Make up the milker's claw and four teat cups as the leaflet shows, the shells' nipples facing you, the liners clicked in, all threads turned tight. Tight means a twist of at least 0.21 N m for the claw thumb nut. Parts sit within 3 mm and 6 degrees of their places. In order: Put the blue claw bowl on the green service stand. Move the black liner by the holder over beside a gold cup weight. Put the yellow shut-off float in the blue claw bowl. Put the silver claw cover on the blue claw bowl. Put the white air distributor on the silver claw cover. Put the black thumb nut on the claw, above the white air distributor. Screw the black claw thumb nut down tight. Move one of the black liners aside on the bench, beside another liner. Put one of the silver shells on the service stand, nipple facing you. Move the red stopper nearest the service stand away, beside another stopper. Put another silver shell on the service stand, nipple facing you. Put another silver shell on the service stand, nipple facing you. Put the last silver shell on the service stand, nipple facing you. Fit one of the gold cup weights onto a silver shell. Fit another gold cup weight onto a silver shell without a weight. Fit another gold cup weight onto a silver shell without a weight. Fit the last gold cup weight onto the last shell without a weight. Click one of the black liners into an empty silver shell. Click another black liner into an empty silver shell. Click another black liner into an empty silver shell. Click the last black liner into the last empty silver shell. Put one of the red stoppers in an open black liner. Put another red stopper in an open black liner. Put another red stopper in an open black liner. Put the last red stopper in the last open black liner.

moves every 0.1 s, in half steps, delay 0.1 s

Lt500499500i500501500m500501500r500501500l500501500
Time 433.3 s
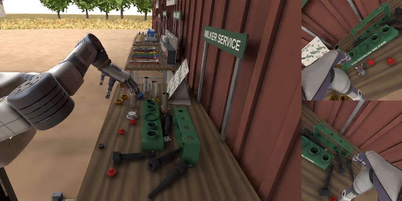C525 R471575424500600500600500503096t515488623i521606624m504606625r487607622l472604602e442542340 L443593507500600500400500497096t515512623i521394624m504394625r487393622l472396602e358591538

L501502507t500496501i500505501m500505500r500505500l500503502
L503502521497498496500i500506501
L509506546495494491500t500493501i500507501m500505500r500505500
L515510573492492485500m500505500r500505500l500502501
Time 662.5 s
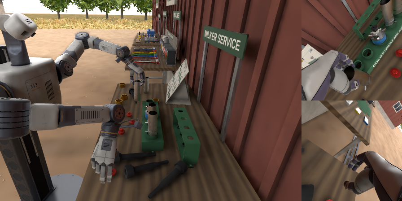C525 R462633377489599500496500400036t515521625i524572626m506572625r490540566l478539559e411557349 L480607545500600501404499530036t515478624i522428625m504426626r488433622l473431609e384545590

L555472444501438498500e583422435
L557474438501440498500e587408413
L556474436498440499500e588412397
L556476438498440499500e586432397
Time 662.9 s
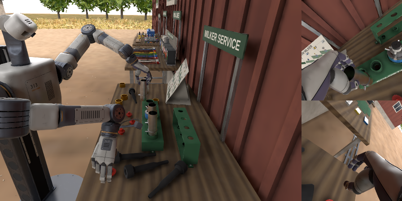C525 R462633377489599500496500400036t515521625i524572626m506572625r490540566l478539559e411557349 L490601534499600501401500487036t515478624i522428625m504426626r488433622l473431609e401531578

L547494447498446499500e581468416
L537514458499458497500e572500441
L523528475499474497500e552520473
L509530491e530530501
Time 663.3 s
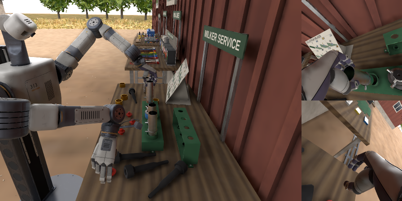C525 R462633377489599501496500400036t515521625i524572626m506572625r490540566l478539559e411557349 L500600523500600500412500452036t515478624i522428625m504426626r488433622l473431609e418522561

L500520500e512524512
Le503512508
hold
hold
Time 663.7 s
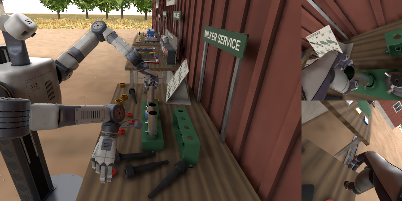C525 R462633377489599500496500400036t515521625i524572626m506572625r490540566l478539559e411557349 L502605522500600500414500448036t515478624i522428625m504426626r488433622l473431609e422527561

hold
L498504499504498502500e506502496
L496510498505498503500e513508495
L498516499505498503500e513514500
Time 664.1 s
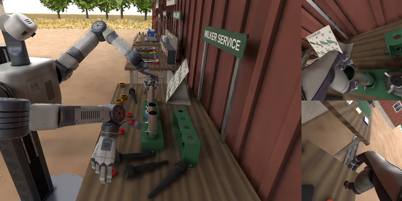C525 R462633377489599501496500400036t515521625i524572626m506572625r490540566l478539559e411557349 L501605522500600501415501448036t515478624i522428625m504426626r488433622l473431609e422527561

L498520499e511518505
L500522500e509516504
L500522500
L500518500
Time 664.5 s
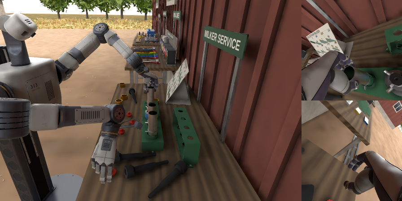C525 R462633377489599501496500400036t515521625i524572626m506572625r490540566l478539559e411557349 L501609522499600503415501447036t515478624i522428625m504426626r488433622l473431609e425530561

L498514499
L498508499t503474492m500511496
hold
hold
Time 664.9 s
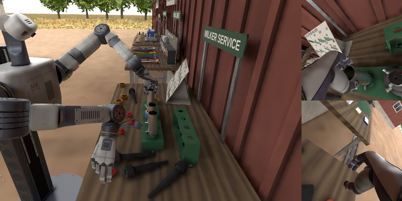C525 R462633377489599501496500400036t515521625i524572626m506572625r490540566l478539559e411557349 L501613521499600503415501447036t515478624i522428625m504426625r488433622l473431609e426531561

L500498500
hold
L500500500t501487497i499508498m500506498
Lt499500500i500501500m500501500
Lt500502500i500498500m500498500r500498500l500498500
Lt500503500i500496500m500496500r500495500l500495500
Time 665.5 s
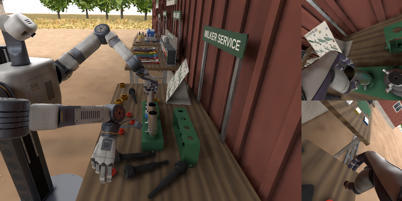C525 R462633377489599501496500400036t515521625i524572626m506572625r490540566l478539559e411557349 L501613521499600503415501447037t515479624i521427625m503426625r488433622l473431609e426531561

Lt500508500i500491500m500491500r500486500l500489500
Lt500508500l500490500
Lt500505500i500496500m501497500l500492500
Ll500496500
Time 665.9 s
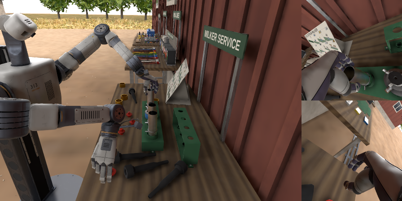C525 R462633377489599501496500400036t515521625i524572626m506572625r490540566l478539559e411557349 L501613521499600503415501447052t515486624i522419625m503418625r488421622l472421609e426531561

hold
Lm500501500l500499500
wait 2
L500486500
L500470500t500502500i499498500m500498500r500498500l500498500
L500442500
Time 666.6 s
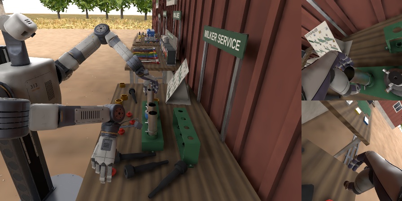C525 R462633377489599501496500400036t515521625i524572626m506572625r490540566l478539559e411557349 L501612521499600503415501447054t515488624i522419625m504419625r488419622l472417609e425531561

L499426506500502500500
L496436538500510500500
L493466576500518500500
L492492607498526499500
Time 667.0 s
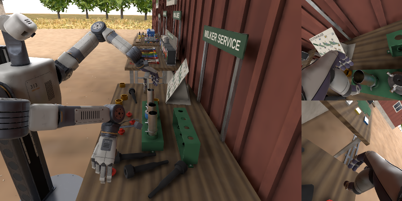C525 R462633377489599501496500400036t515521625i524572626m506572625r490540566l478539559e411557349 L501599524499600503414501450057t515489624i521417625m504417625r488417622l472415609e420528564

L492510617497530501500
L489516618500530500500
L490516617500530500500
L490516617500530500500
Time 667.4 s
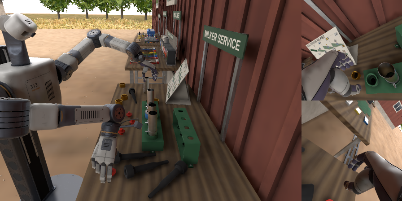C525 R462633377489599501496500400036t515521625i524572626m506572625r490540566l478539559e411557349 L499599547500600502406500467057t515489624i521417625m504417625r488417622l472415609e406543583

L490516617500530500500
Re500498500 L490516617500530500500e479688526
L492518613500530500500e497672501
L489522618501530503500
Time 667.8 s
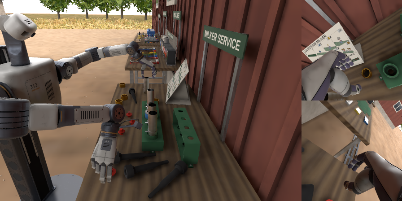C525 R461633377489599501496500400036t515521625i524572626m506572625r490540566l478539559e411557349 L497602570501600501401501488057t515489624i521417625m504417625r488417622l472415609e397575593

L489518618502530501500
L487514618502530501500
L488514616500528500500
L492512598500524500500
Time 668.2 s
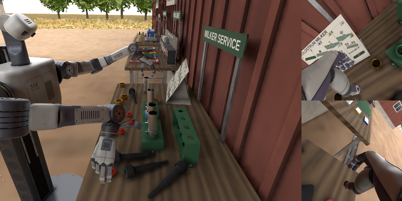C525 R462633377489599501496500400036t515521625i524572626m506572625r490540566l478539559e411557349 L495606594500600500400500509057t515489624i521417625m504417625r488417622l472415609e397591592

L495510577500520500500
L496506565503518499500
L494508561503514499500e513464501
L494514559500512500500e526486492
